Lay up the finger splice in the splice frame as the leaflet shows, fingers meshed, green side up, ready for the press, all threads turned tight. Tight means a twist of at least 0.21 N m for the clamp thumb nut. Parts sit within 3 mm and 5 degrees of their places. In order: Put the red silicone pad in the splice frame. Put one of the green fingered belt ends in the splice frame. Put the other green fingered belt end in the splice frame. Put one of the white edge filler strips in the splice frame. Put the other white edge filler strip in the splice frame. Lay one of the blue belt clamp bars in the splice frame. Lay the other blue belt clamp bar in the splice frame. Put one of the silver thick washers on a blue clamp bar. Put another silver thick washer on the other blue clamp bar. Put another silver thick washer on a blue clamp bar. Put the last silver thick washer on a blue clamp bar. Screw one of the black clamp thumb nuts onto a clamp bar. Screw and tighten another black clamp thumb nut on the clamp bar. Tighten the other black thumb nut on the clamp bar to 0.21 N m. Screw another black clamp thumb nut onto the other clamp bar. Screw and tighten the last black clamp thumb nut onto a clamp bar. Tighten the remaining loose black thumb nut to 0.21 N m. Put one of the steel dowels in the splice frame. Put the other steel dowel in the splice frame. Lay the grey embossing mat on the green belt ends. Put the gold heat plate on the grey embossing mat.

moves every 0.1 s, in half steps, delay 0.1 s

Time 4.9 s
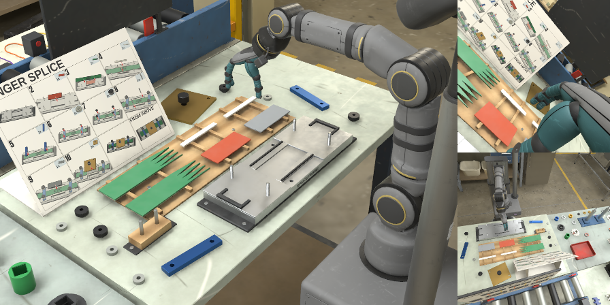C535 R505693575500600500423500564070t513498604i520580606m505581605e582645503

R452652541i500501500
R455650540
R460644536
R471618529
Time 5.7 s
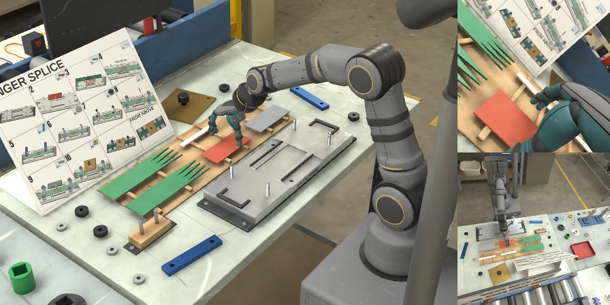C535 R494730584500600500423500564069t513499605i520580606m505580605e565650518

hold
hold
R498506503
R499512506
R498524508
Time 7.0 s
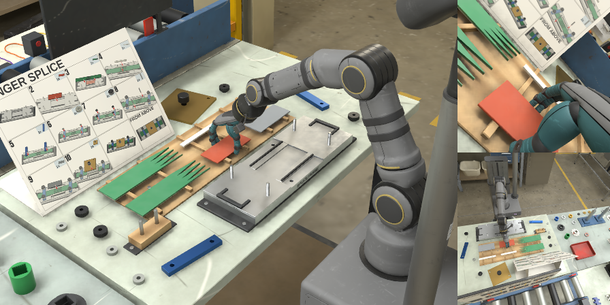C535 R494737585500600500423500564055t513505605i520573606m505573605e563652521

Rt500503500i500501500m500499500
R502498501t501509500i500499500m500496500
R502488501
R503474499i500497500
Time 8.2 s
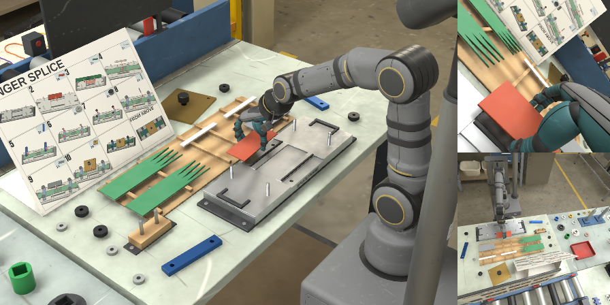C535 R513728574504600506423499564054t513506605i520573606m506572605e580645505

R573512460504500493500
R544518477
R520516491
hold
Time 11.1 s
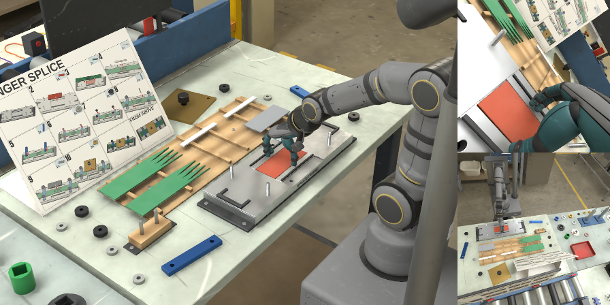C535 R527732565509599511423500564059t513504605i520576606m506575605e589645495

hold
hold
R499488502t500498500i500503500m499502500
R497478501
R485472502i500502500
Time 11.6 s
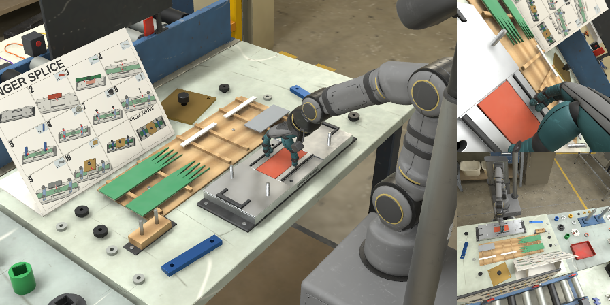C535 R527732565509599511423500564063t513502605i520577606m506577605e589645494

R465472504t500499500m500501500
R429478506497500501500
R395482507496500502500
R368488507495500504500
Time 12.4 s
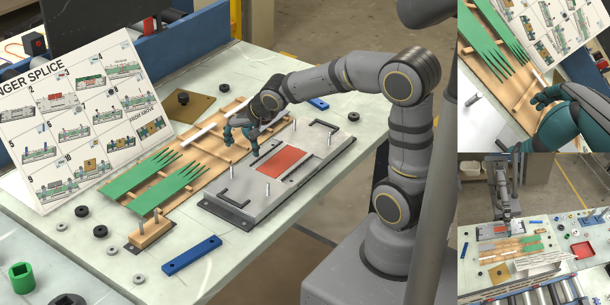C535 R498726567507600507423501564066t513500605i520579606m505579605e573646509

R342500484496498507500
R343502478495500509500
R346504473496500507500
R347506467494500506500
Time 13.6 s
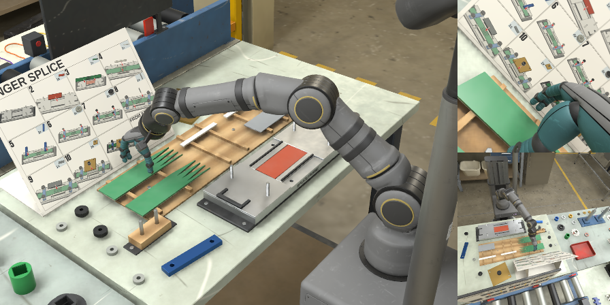C535 R443730558501600500423501564066t513500605i520579606m505579605e539668522

hold
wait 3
R503498499
hold
hold
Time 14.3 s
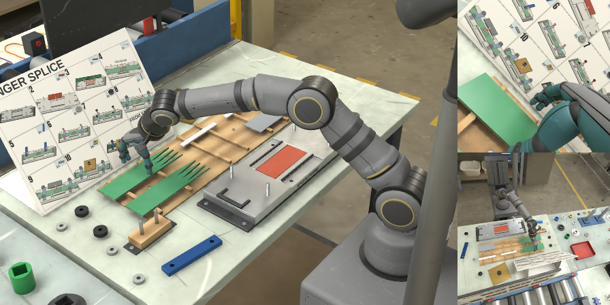C535 R443730558501600500423500564066t513500605i520579606m505579605e539668521

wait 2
R497506501
R496514500
R494526499499500502500
R496534500t500502500i500498500m500497500
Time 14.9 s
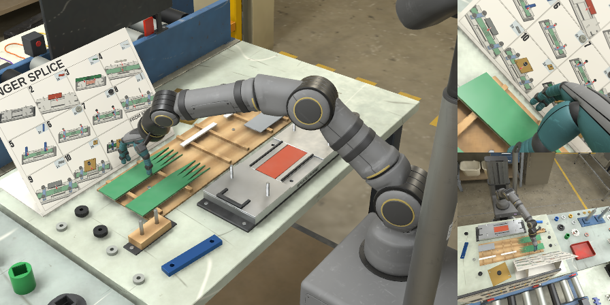C535 R442731557501600500423500564066t513500605i520579606m505579605e538668521

R497536501t500505500i500496500m500495500
R499530502
R499520502t500504500i500496500m500495500
Rt500504500i500496500m500495500
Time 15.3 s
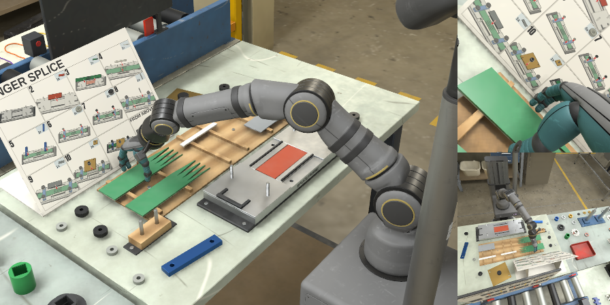C535 R442736557500600500423500564059t513504605i520575606m505575605e537670522

Rt500504500i500496500m500495500
Rt500499500i500496500m501500500
Rt499500500i500501500m500499500
Rt500505500i500499500m500498500
R502498501t500510500i500498500m500495499
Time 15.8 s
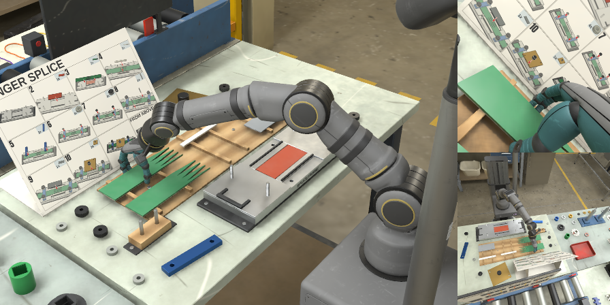C535 R441737557500600500423500564055t513505605i520572606m505572605e537670522

R502488501i500496500m500496499
R503476502m500495499
R512468507500510500500
R527468514500524500500
R551470524500546500500i499496500
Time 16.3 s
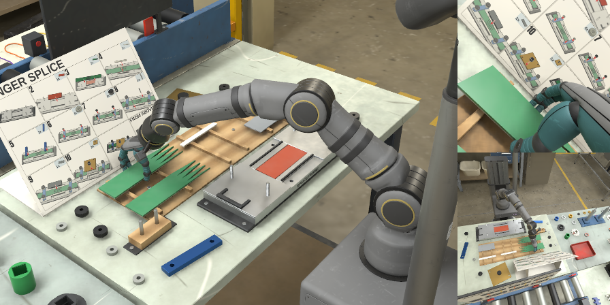C535 R442735558500600500424500565053t513507605i520571606m506571605e537669521

R574470533500568500500
R589470539500582500500
R597470544501592498500
R603472546501596498500
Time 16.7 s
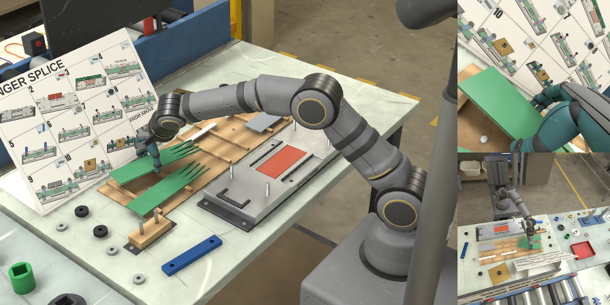C535 R451731561500600500447500585052t513506605i520571606m506571605e540664517

R606474545501596498500
R607476543501598498500
R605478542499598497500
R606478540500598496500
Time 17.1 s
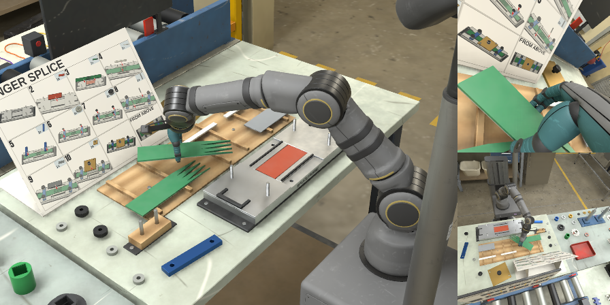C535 R468727568500600500496500600052t513506605i520571606m505571605e542661513

R607480539500598496500
R608480537499598497500
R609480533499598497500
R610482531499598497500
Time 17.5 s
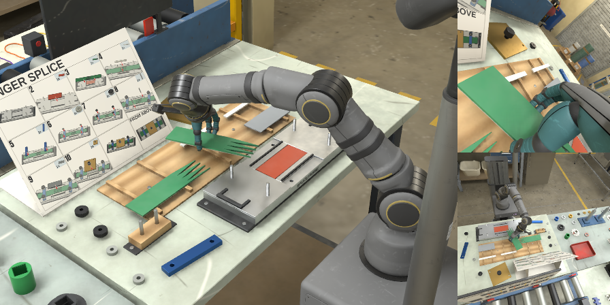C535 R484723574500600499547500588052t513506605i520571606m505571605e543661513

R611482529499598497500
R611484529499598497500
R612486527498598499500
R612488523497598498500
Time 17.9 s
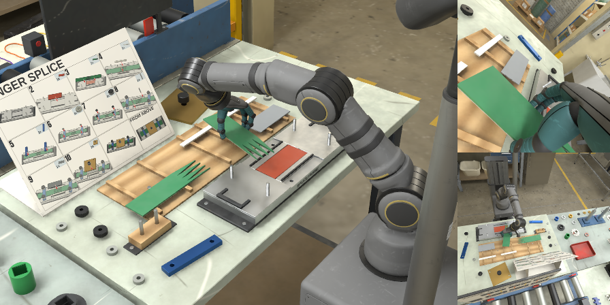C535 R504720578500600499589500546052t513506605i520571606m505571605e544662518

R613492521497598498500
R611496520497598498500
R613502518498596499500
R613510518498596499500
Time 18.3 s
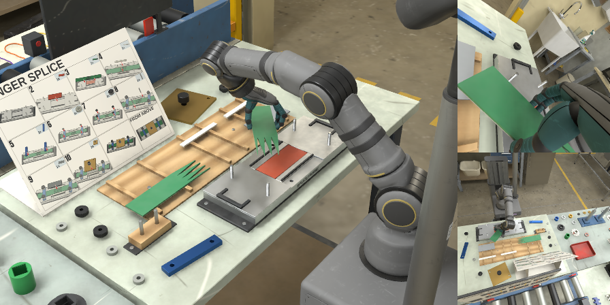C535 R522719581499600498600500494052t513506605i520571606m505571605e547662523

R609518516498592499500t501508500i500497500m499495500
R595530513498580499500
R575542510497564501500
R550546507498542499500
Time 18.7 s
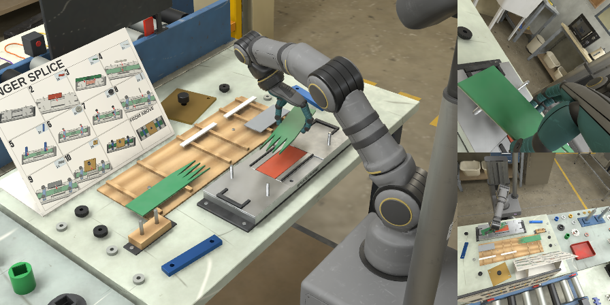C535 R538723583498600498586500449052t513506605i520571606m505571606e550661528

R528544503500524500500
R513530501
R504516500
R502506501500502500500
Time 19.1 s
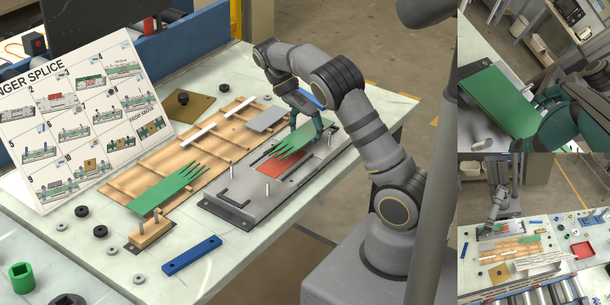C535 R543729584498600497578500437052t513506605i520571606m505571606e551662529

hold
hold
hold
R500502500498498503500
R500506500495496504500
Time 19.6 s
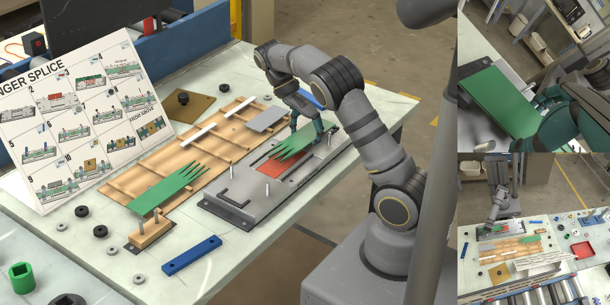C535 R543730584498600497577500436052t513506605i520571606m505571606e550662530

R500512500
R500516500496496502500
R502514501499498502500t499509499m500496499
R502508504
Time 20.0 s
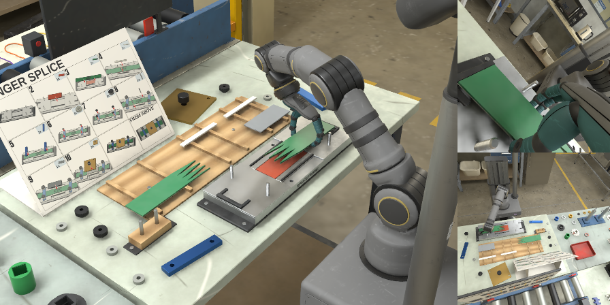C535 R543731584496600495578500438052t513506605i520571606m505571606e550663530

hold
Rt500506500i500497500m500497500
Rt500502500i500499500m500499500
Rt500499500i500501500m500501500
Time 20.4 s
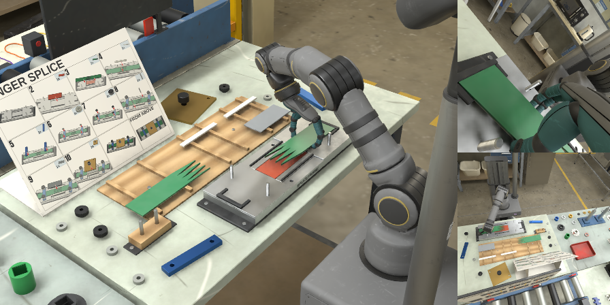C535 R543732584496600495578500438053t513506604i520572606m505572606e550663531

Rt500499500m500501500
Rt500498500i500502500m500502500
Rt500497500i500503500m500502500
Ri500503500m500503500
hold
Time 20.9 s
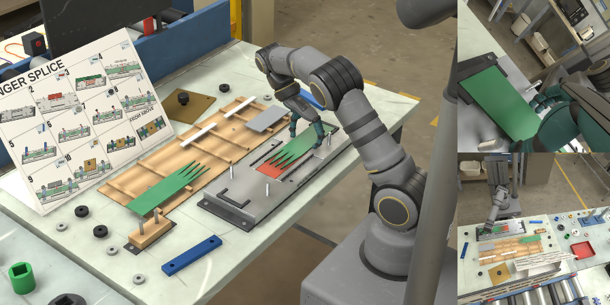C535 R543732584496600495578500438059t513503604i520575606m505574605e550663531

hold
Rm501501500
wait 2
R502488501
R502474501
R502450501
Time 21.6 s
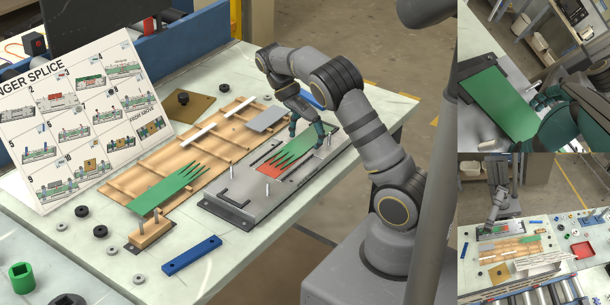C535 R543732584496600495578500438061t513502604i520576606m506576605e550663530

R500432500
R500432500
R500444500
R500466500
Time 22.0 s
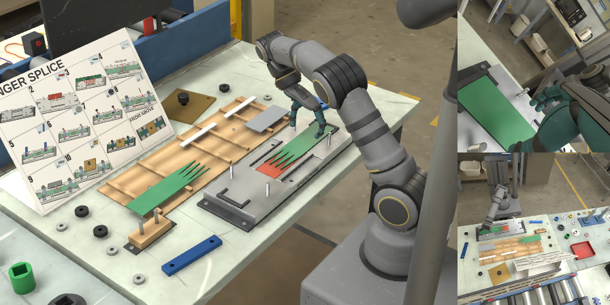C535 R543722584496600496578501438061t513502604i520576606m506576605e552661529

hold
hold
hold
hold
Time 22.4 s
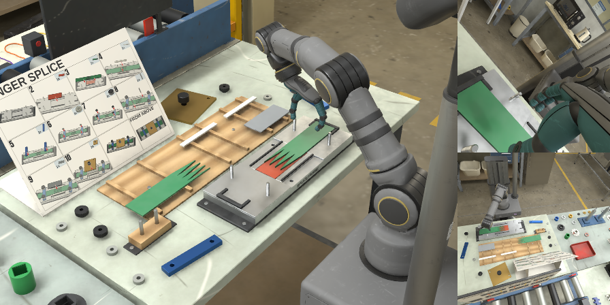C535 R543719584496600495578501438061t513502604i520576606m506576605e553661529

B500499500
B497491500
B493478500
B489463501
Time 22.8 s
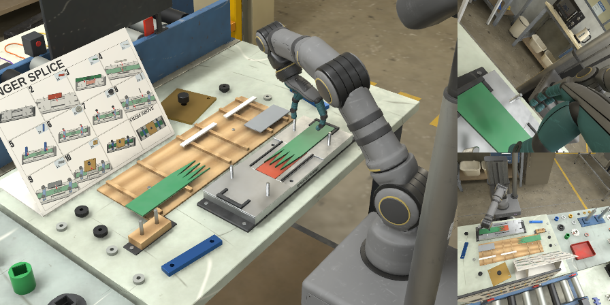C535 R546719586496600496578500438061t513502604i520576606m506576605e556661531

B486453501
B484448500
B484449500
B486456500
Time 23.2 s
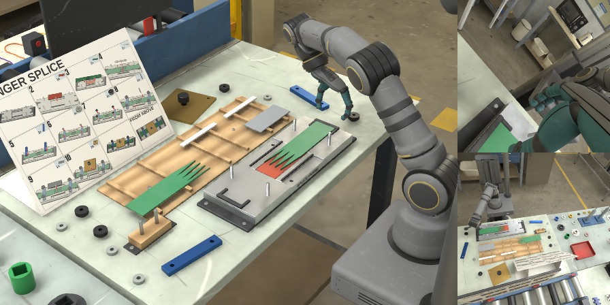C535 R563719597496600495578501438061t513502604i520576606m506576605e570661540

B490468500
B495484500
hold
hold
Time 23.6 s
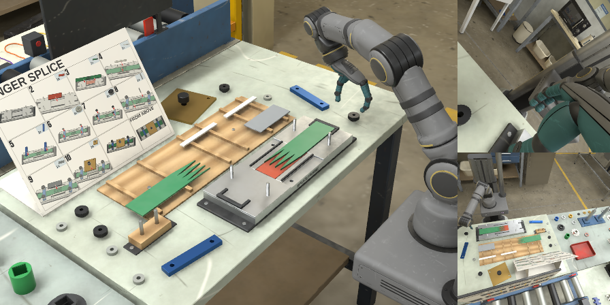C535 R573719603496600495578501438061t513502604i520576606m506576605e582661548

hold
hold
R489500496500492500500t500498500i500503500m500503500
R474500489500480500500
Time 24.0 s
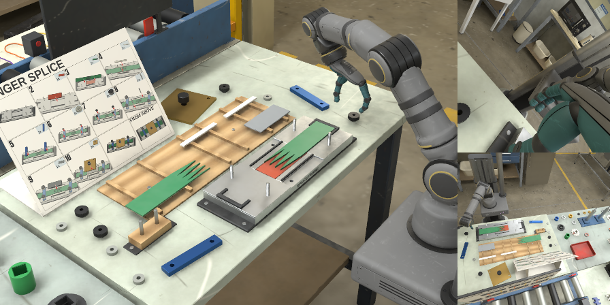C535 R572719603496600495579501439062t513502604i520576606m506577606e582661548

R447502480500460500500t500498500
R423504470501442498500
R403506460501428498500
R391506456503420499500
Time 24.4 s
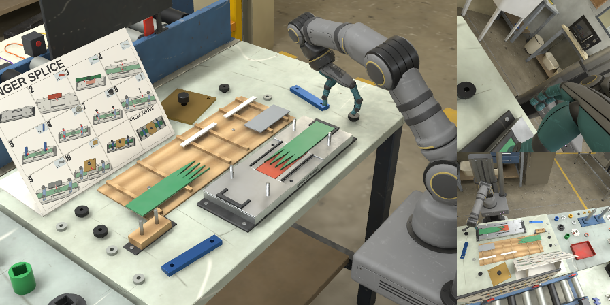C535 R564719600497600495590500457066t513500604i520578606m506579605e580660545

R388506454502414501500
R387506451502414501500
R385506450502412501500
R387506448502412501500
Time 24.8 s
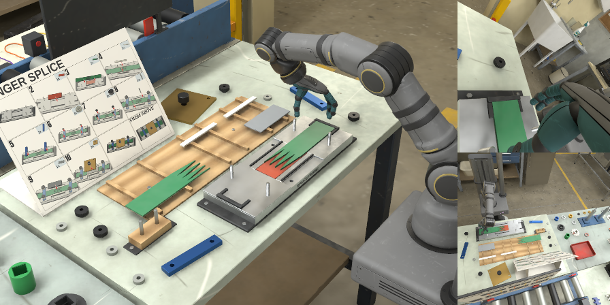C535 R544721592500600495600500508066t513500604i520578606m506579605e575660537

R387504448502412501500
R388504446502414501500
R389506445502414501500
R390506443502414501500
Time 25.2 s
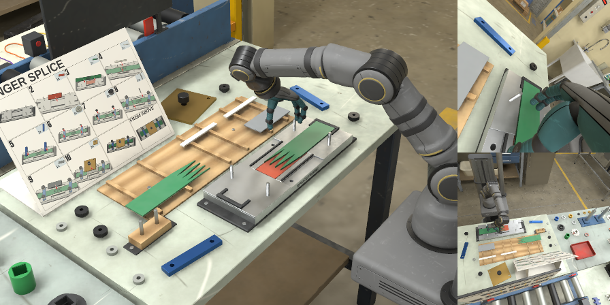C535 R528721585502600496588500548066t513500604i520578606m506579605e572661533

R391506441502412501500
R392504440501412503500
R393506438501412503500
R394506436501414503500
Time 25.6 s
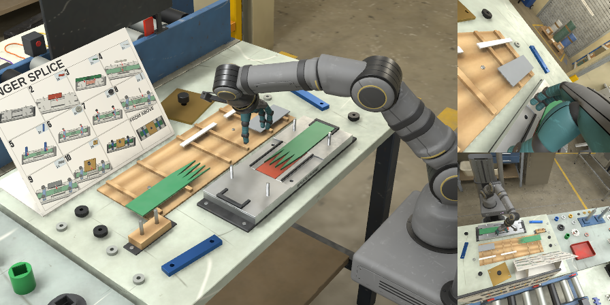C535 R508723575503600498550500586066t513500604i520578606m506579605e569662527

R396506435502414504500
R398506434501414503500
R398506434500412504500
R398506434500412504500
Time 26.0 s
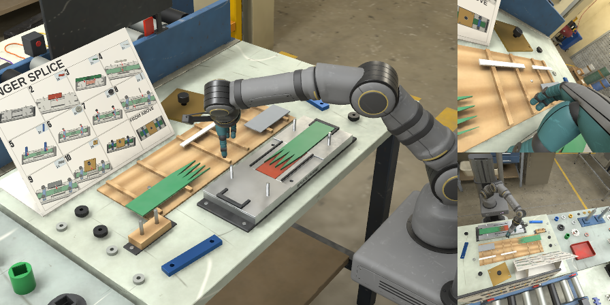C535 R493724566503600500511500599066t513500604i520578606m506579605e568663524

R399508432500412504500
R400510430500414504500
R400510430498414503500
R403512432498414503500
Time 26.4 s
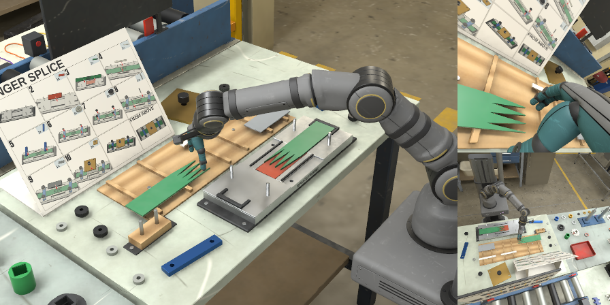C535 R477725555502600501464500593066t513500604i520578606m506579605e566665523

R411514439498422503500
R424516447498432503500
R447520464499452502500
R467520480499472502500
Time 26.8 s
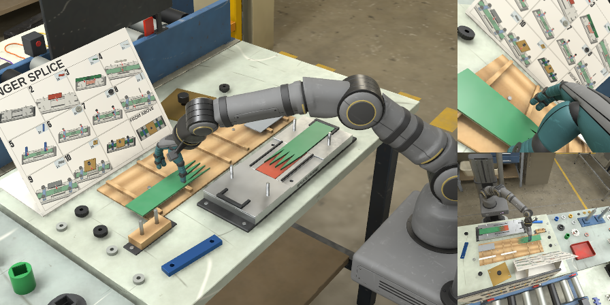C535 R462728545501600500427500568066t513500604i520578606m506579605e561672525

hold
hold
hold
hold
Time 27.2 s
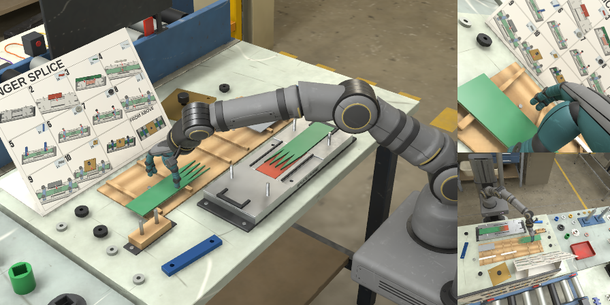C535 R460730544500600500423500564066t513500604i520578606m506579605e559673525

R502500501
hold
R500504500
R500510500
R498520499500498500500
R497532498
R497536498t500506500i500496500m500495500
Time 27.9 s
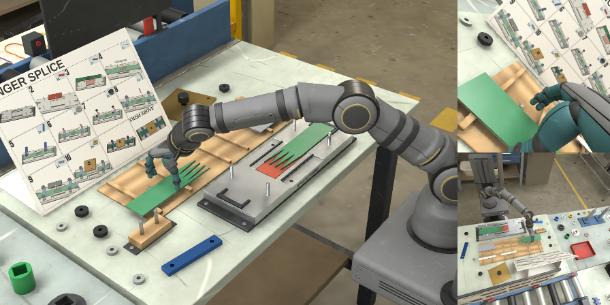C535 R459731544500600500423500564066t513500604i520578606m506579605e559674525

R498534499
R500524500499500502500t500506500m500495500
R502514501t500505500i500496500m500495500
Rt500505500m500495500
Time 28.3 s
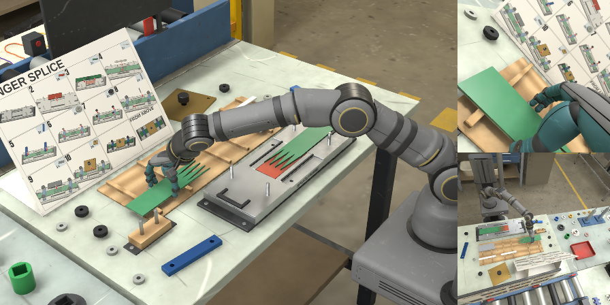C535 R459737543500600500423500564057t513505604i520575606m506574605e558675525

Rt499500500i500496500m500500499
Rt500502500i500501500m500499500
Rt500507500i500499500m500497500
Rt501510500i500498500m500495500
R502492501i500497500
R502476501i500496500
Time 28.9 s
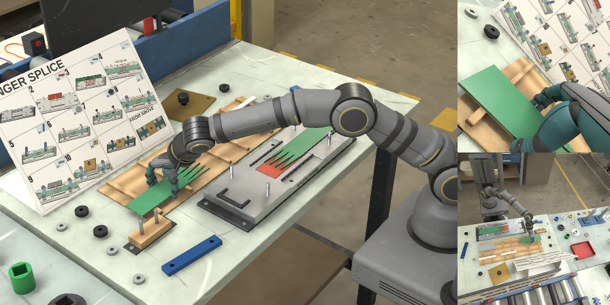C535 R459737543500600500423500564053t513508604i520573606m506573605e558675525

R508458502m500495499
R522442502
R552436503
R587436503499500502500
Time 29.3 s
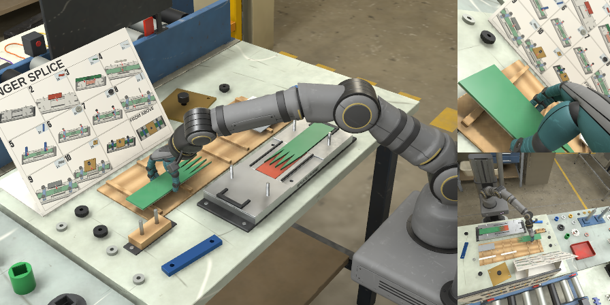C535 R462730543499600500423500564052t513508605i520573606m506572605e562670525

R620444507
R645456508497500501500
R658470509497500501500
R665480508
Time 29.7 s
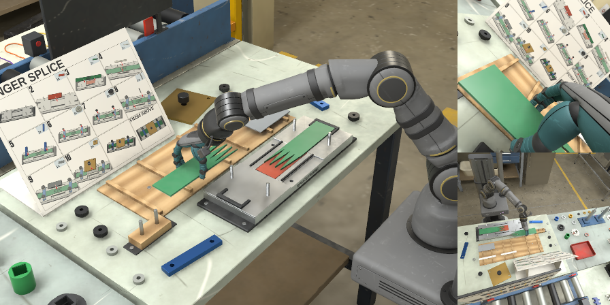C535 R479723543498600499423499563052t513508605i520573606m506572605e575658524

R659490507496500500500
R643498507
R611512506
R572524504498502499500
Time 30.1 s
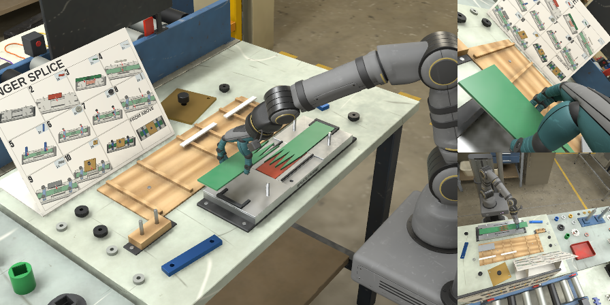C535 R503721544497600498423499563052t513508605i520573606m506572605e597647522

R540536503
R517544503
R506540501
R502526501
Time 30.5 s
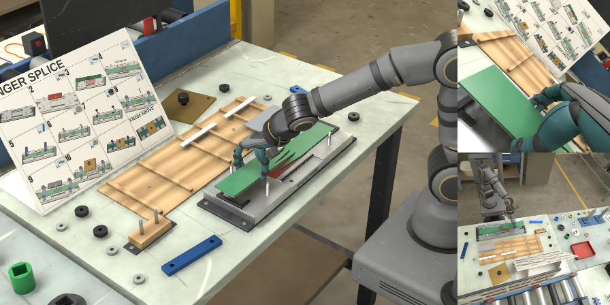C535 R509728544497600497423499564052t513508605i520573606m506572605e602646521

hold
hold
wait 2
R501504503497498501500
R502510504497496501500
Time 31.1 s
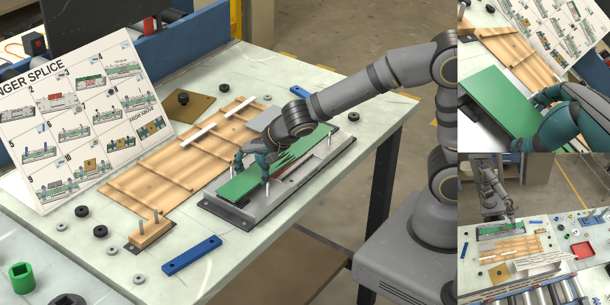C535 R510729544497600497423500564052t513508605i520573606m506572605e602646521

R502516504
R503518502
R502512504
R506506506
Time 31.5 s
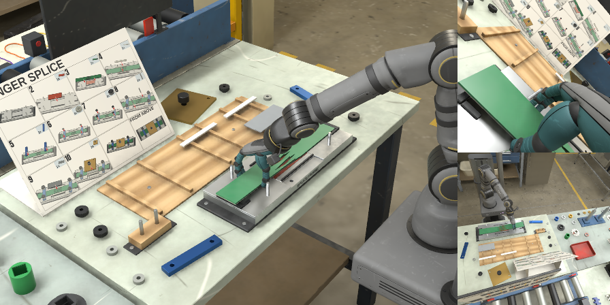C535 R510732544497600496422500563052t513508605i520573606m506572605e601646521

R507502511
R510500515
R511500516
R513500517
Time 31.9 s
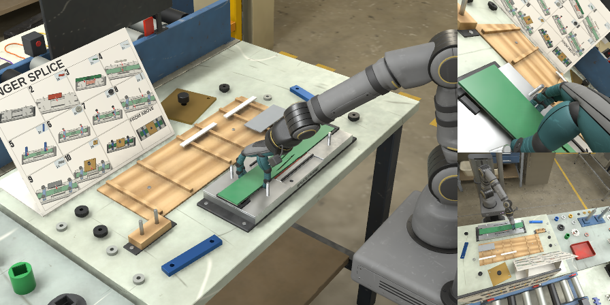C535 R511732545497600496422500563052t513508605i520573606m506572605e602646521

R512500514
R509500512t499508499
hold
Rt499506500i500497500m500497500
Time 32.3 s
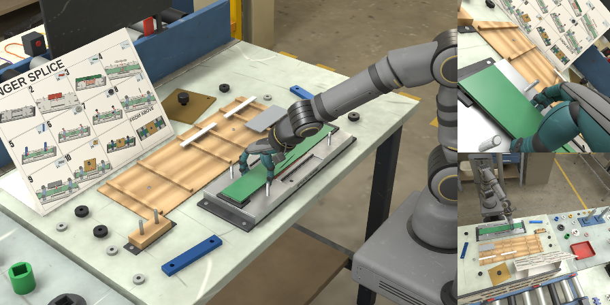C535 R513732547497600496422500563052t513508604i520573606m506572605e603646521

Rt500502500i500499500m500499500
Rt501500500i500501500m500501500
R501500503t501499500i500502500m500502500
Rt500498500i500503500m500502500
Rt500498500i500503500m500503500
